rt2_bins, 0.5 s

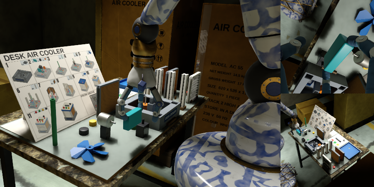R 396 -30 135, 1 0 -100, 100 1 1, 87, tips 0 -53 147, 46 22 146, -46 23 146. Base. Camera 45 583 437, 47 -82 -32, -85 -52 6

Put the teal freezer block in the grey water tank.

0 139 29 136 128 127 127 125 128 128 128 128 128 128 128 128 128 128 128 128
